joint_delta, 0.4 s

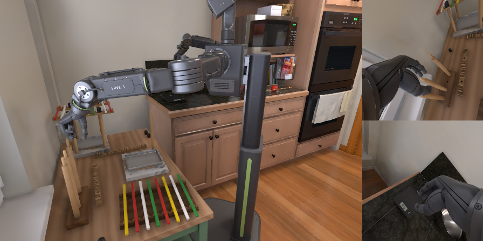R joints 135 80 -119 109 71 -81 57, 492 -429 472, 0 0 -100, 88 -48 0, 18, tips 13 24 104, 20 55 105, 5 55 105, -9 34 55, -18 33 50. L joints 93 95 -100 84 96 -46 -8, 452 596 320, 0 -1 -100, -100 -9 0, 32, tips 12 -17 105, 20 -62 106, 5 -62 105, -9 -34 55, -18 -33 49. Torso joints 839. Base. Camera -127 1069 614, 35 -87 -35, -93 -37 -2

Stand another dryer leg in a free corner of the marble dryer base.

R500501500501500499500501t500500500i499501501r500500500l500500500 L455444484334550553483500t500501500i500499500m500500500r500500500l500500499 B500500500
